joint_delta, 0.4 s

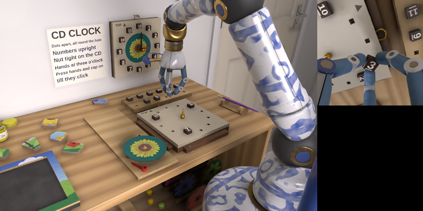R joints -40 27 -54 95 24 69 32, 516 5 93, 1 1 -100, 63 -78 0, 19, tips 0 -15 146, 16 8 146, -16 8 146. Torso joints 379. Base. Camera -166 559 489, 71 -53 -46, -58 -81 3

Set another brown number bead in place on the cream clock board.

R427425373624465466742485t500502499i495498498m505499498 B500500500
